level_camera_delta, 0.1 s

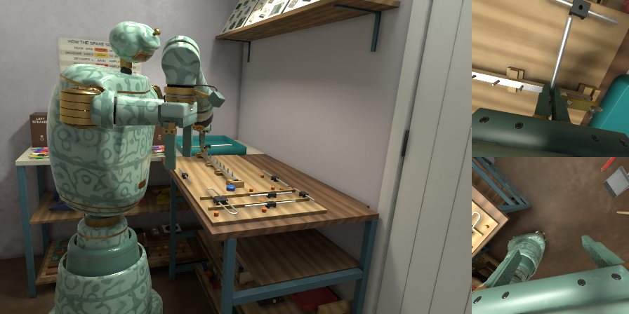R -115 169 691, 0 100 0, -13 0 -99, 110. L -160 333 1657, 1 100 0, -38 0 92, 6. Base. Camera 440, 1 23 97, 100 -6 0

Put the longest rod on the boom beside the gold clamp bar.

R500500500 L500503500500500500494 B500500500
